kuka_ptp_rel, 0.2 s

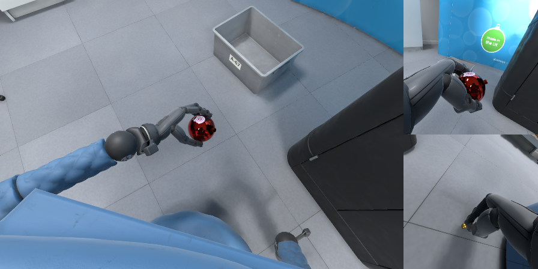R joints 19 -1 12 33 -32 -45 164, 230 -348 32, 20 0 -98, -82 -55 -17, 0, tips 12 41 121, 24 48 124, 6 44 71, -13 41 63. L joints 16 37 -36 117 16 -17 65, 505 71 437, 11 -80 -59, -99 -2 -16, 71, tips 17 -7 123, 28 -93 125, 6 -95 124, -16 -89 121. Torso joints 10. Head 15 69. Camera 293 15 970, 35 9 -93, 26 -97 0

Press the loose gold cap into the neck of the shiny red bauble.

R: PTP_REL {A1 -0.26, A2 -0.07, A3 0.05, A4 0.61, A5 0.13, A6 -0.27, A7 -0.27}
R: SET_thumb({thumb_x 0.6, thumb_y -1.0, thumb_z 0.3})
R: SET_index({index_x 1.1, index_y 1.5, index_z 0.4})
L: GRIP(56.2)
L: SET_index({index_x 0.0, index_y -1.0, index_z 0.0})
